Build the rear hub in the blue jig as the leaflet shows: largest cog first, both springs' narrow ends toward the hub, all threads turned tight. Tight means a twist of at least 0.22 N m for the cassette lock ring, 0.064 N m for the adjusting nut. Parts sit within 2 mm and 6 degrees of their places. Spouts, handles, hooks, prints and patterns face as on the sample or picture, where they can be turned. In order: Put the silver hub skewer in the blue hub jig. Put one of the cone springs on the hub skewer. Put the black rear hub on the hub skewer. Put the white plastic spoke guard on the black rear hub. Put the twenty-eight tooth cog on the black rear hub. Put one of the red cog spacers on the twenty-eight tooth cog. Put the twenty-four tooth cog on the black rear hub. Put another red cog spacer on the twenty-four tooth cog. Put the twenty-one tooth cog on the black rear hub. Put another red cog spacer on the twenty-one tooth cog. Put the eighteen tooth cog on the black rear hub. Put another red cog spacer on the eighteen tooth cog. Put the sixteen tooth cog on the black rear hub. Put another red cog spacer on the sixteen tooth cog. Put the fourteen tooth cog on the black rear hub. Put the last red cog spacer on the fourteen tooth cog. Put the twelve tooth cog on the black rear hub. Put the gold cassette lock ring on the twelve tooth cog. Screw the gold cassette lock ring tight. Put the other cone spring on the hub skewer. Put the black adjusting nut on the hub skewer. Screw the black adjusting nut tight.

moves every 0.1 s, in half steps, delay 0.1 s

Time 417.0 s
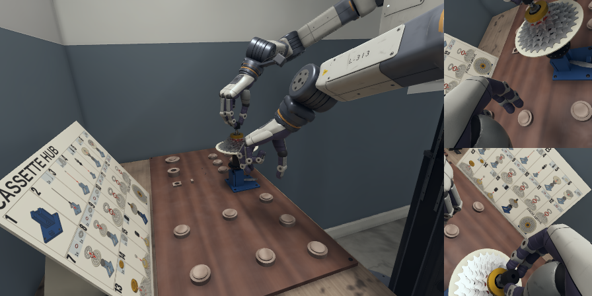C520 R510543421499600499410499456013t514531624i524559625m507557626r490541560l479540554e572489507 L524564378500600500584500446061t515492624i524415625m506415625r490460566l479461560e574487292

R500500497502614499500e489550412
R500500497502614499500
R500500497503612500500
R503500497502598499500e488524398
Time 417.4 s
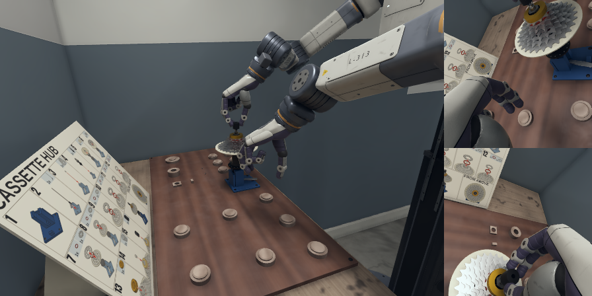C520 R510543421498600499405499531013t514531624i524559625m507557626r490542559l478540554e571500492 L524564378500600500584500446061t515492624i524415625m506415625r490460566l479461560e574487292

R503502497503580497500
R501502502503548497500
R503500500502520499500
R501500502t502504499
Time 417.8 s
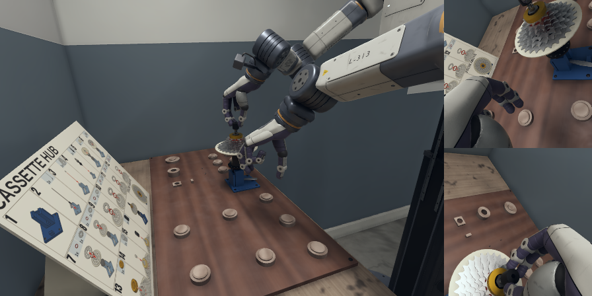C520 R510543421499600501429498570012t514531624i524559625m507557626r490542559l478540553e569503475 L524564378500600500584500446061t515492624i524415625m506415625r490460566l479461560e574487292

Rm500498499r500500501
Rl500500501
hold
Rt501502500i500499500m500499500
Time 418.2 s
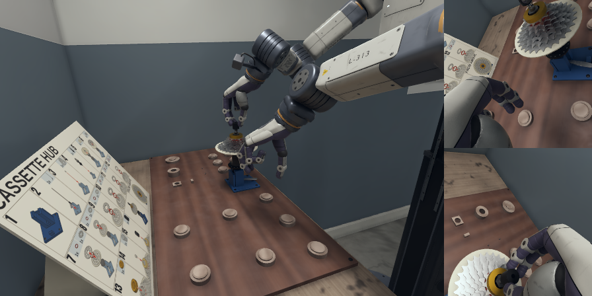C520 R510543421499600501430499571013t515530624i524559625m507557626r490542559l478540554e569503475 L524564378500600500584500446061t515492624i524415625m506415625r490460566l479461560e574487292

Rt500501500i500499500m500499500r500500499l500500499
Rt500498500i500502500m500502500
Rt500496500i500504500m500504500
R500500500500488500500t500494500i500507500m500510500r500500501l501500501
R500500500500464500500t500497500m500510499r500498503l501499503
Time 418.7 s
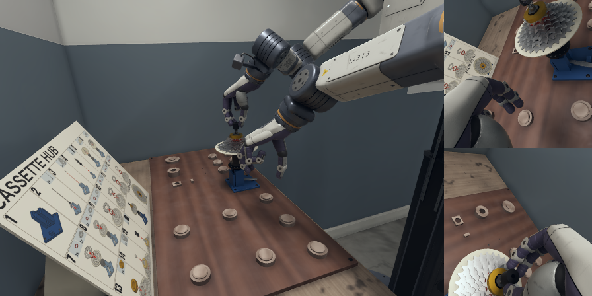C520 R510543421499600501430499571017t514528624i524561625m507560626r490542559l478540553e569503475 L524564378500600500584500446061t515492624i524415625m506415625r490460566l479461560e574487292

R500500500500436500500t501500500m500506499r500498504l501498503
R501500502500410500500m500501500r500498503l501498503e506476591
R501500504500396500500i499500500m500498500r500500502l500500502
R501500504500388500500t500501500r500500502l500500502
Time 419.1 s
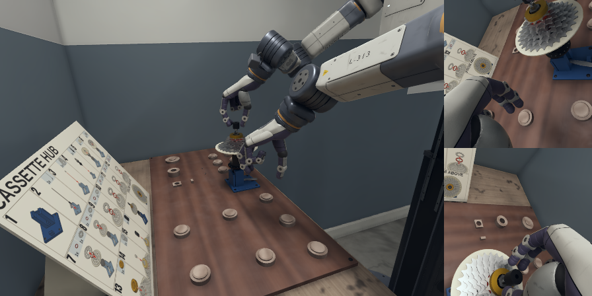C520 R510543420499600501408499538027t515526624i524567626m507568625r490540562l479538557e570501486 L524564378500600500584500446061t515492624i524415625m506415625r490460566l479461560e574487292

R498498501499386498500r500500502e510450593
R499498498497388500500r500500502l500500501
R497498500497394500500l500501501
R500500500497402500500
